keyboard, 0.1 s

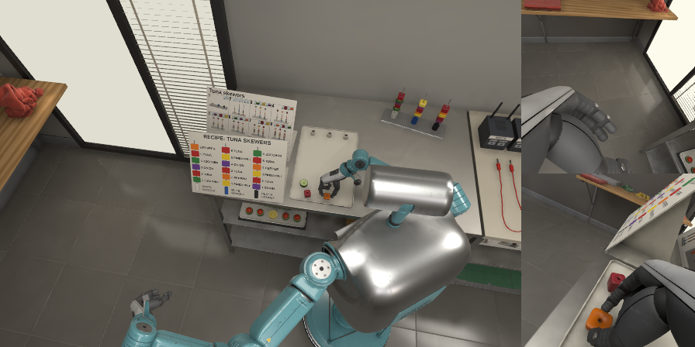R 207 1398 744, -8 93 -35, -98 0 21, 13, tips 15 27 125, 15 66 125, 7 44 71. L -367 1093 257, 41 67 62, 90 -42 -14, 36, tips 15 -21 125, 21 -72 126, 4 -72 125. Base. Camera 1433, -5 85 52, 100 6 0

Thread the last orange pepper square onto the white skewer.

R> d10 r10 w11 e3 x13 thumb 0 -1 0 index 0 1 0
